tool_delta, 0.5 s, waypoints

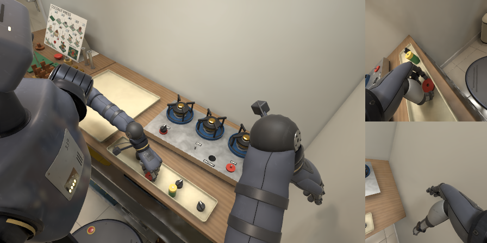R 270 439 243, 0 100 0, 100 0 6, 96, tips 15 -12 123, 21 106 124, 4 106 125, -13 107 122, -28 104 102. L -71 852 502, 0 100 0, -72 0 69, 21, tips 15 -22 124, 16 -73 125, 6 -43 69, -10 -40 61, -21 -40 55. Base. Camera 871, 6 71 70, 100 -9 0

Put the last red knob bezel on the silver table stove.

R500500500 L492498475500500502485t501493499i501509499m500500494r500499496l499499496 B500500500
